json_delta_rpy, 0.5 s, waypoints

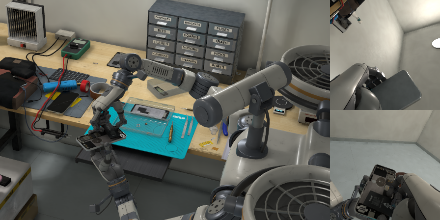R 481 -141 914, -24 28 -93, 66 75 5, 25, tips 16 19 107, 16 74 108, 6 44 74, -10 40 66, -22 39 60. L 495 -89 912, 5 3 100, -82 57 3, 65, tips 16 -7 124, 21 -87 125, 4 -87 125, -13 -87 122, -27 -83 109. Camera -4 1098 1894, 21 -80 -56, -96 -29 6

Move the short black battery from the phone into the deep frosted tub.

{"right": {"position": {"x": 0.0, "y": 0.0, "z": -0.1}, "grip": 0.02, "thumb": {"thumb_x": 0.6, "thumb_y": 7.0, "thumb_z": -1.5}, "index": {"index_x": 2.0, "index_y": -12.4, "index_z": -2.6}, "middle": {"middle_x": 0.0, "middle_y": 0.0, "middle_z": -2.0}, "ring": {"ring_x": 0.0, "ring_y": 0.0, "ring_z": -2.0}, "little": {"little_x": 1.0, "little_y": 0.0, "little_z": -2.0}}, "left": {"position": {"x": -0.2, "y": -0.1, "z": 0.5}, "rotation": {"roll": -0.1, "pitch": 0.0, "yaw": 0.0}, "grip": 0.52, "thumb": {"thumb_x": 1.6, "thumb_y": -37.0, "thumb_z": -7.1}, "index": {"index_x": 0.3, "index_y": 20.6, "index_z": -1.9}, "middle": {"middle_x": -0.1, "middle_y": 12.2, "middle_z": -1.8}, "ring": {"ring_x": 0.3, "ring_y": 3.5, "ring_z": -0.1}, "little": {"little_x": -0.1, "little_y": 0.1, "little_z": 0.0}}}
